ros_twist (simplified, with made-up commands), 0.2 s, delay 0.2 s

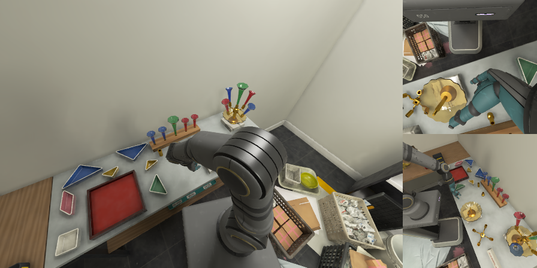R 372 93 173, 56 -69 -46, -35 31 -89, 58, tips 13 -10 103, 13 85 105, 5 37 62. Camera 36 182 769, 63 -16 -76, -21 -98 3

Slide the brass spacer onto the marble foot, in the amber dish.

twist: {linear: {x: 0.037, y: 0.039, z: -0.020}, angular: {x: -0.37, y: 0.10, z: 0.60}}
gripper: {position: 0.055}
thumb: {thumb_x: 0.001, thumb_y: 0.010, thumb_z: 0.001}
index: {index_x: 0.000, index_y: 0.000, index_z: 0.000}
middle: {middle_x: 0.000, middle_y: 0.000, middle_z: 0.000}
